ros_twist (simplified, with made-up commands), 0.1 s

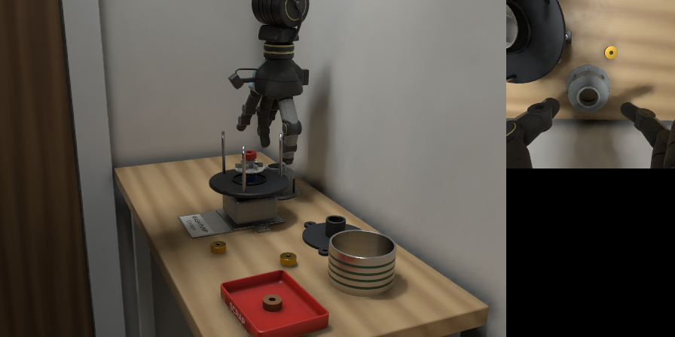R 754 19 104, 1 4 -100, 27 96 4, 87, tips 0 -56 176, 30 123 159, 0 54 178, -30 124 157. Camera 51 -839 409, 57 76 -31, 80 -60 0

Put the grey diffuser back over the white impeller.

twist: {linear: {x: -0.001, y: 0.004, z: -0.008}, angular: {x: 0.00, y: 0.00, z: 0.00}}
gripper: {position: 0.088}
thumb: {thumb_x: 0.000, thumb_y: 0.000, thumb_z: 0.000}
index: {index_x: 0.000, index_y: 0.000, index_z: 0.000}
middle: {middle_x: 0.000, middle_y: 0.000, middle_z: 0.000}
ring: {ring_x: 0.000, ring_y: 0.000, ring_z: 0.000}
